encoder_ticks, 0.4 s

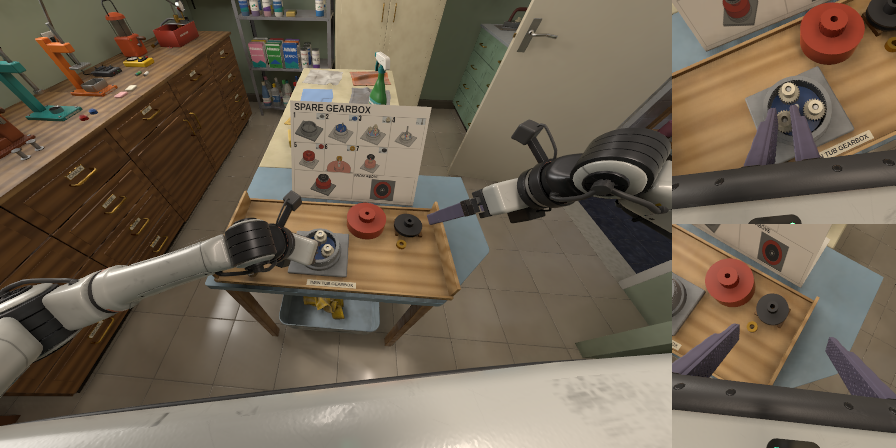R joints 20 73 -17 130 -116 77 33, 450 -317 188, 49 11 -87, 20 -98 0, 128. L joints 49 32 -74 118 -152 77 53, 467 35 82, 51 -26 -82, -45 -89 0, 19. Torso joints 391. Base. Head -5 52. Camera 145 -7 573, 61 -6 -79, -9 -100 0
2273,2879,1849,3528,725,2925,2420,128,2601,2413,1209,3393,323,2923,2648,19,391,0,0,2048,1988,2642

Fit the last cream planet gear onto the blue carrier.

2273,2879,1849,3528,725,2925,2420,128,2594,2413,1205,3386,313,2913,2648,0,391,0,0,2048,1988,2642
